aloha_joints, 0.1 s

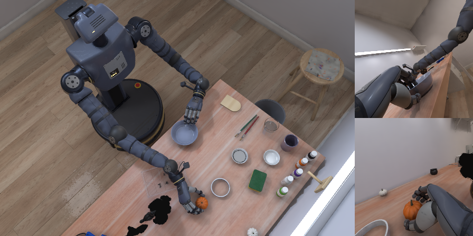R joints 61 4 -29 36 -28 -32 113, 882 -193 32, 78 32 -54, 53 -80 29, 61, tips 15 10 124, 21 86 125, 4 86 125, -12 87 122, -27 85 109. L joints 20 21 -11 99 96 -56 -59, 551 69 34, 32 -72 -62, -25 57 -79, 19, tips 15 -30 124, 21 -64 125, 4 -63 125, -12 -63 122, -27 -65 109. Torso joints 486. Camera 1001 -390 1505, -31 27 -91, 73 69 -4
[0.347, 0.366, -0.191, 1.736, 1.677, -0.973, -1.037, 0.20, 0.015, -0.030, 0.124, 0.021, -0.064, 0.125, 0.004, -0.063, 0.125, -0.012, -0.063, 0.122, -0.027, -0.065, 0.109, 1.058, 0.074, -0.503, 0.632, -0.496, -0.554, 1.973, 0.64, 0.015, 0.010, 0.124, 0.021, 0.086, 0.125, 0.004, 0.086, 0.125, -0.012, 0.087, 0.122, -0.027, 0.085, 0.109, 0.486]

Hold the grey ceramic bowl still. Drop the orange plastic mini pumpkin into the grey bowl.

[0.347, 0.363, -0.194, 1.732, 1.675, -0.971, -1.042, 0.12, 0.015, -0.034, 0.124, 0.021, -0.060, 0.125, 0.004, -0.058, 0.125, -0.012, -0.058, 0.122, -0.027, -0.060, 0.109, 1.060, 0.072, -0.503, 0.624, -0.505, -0.551, 1.982, 0.56, 0.015, 0.014, 0.124, 0.021, 0.081, 0.125, 0.004, 0.081, 0.125, -0.012, 0.082, 0.122, -0.027, 0.080, 0.109, 0.486]
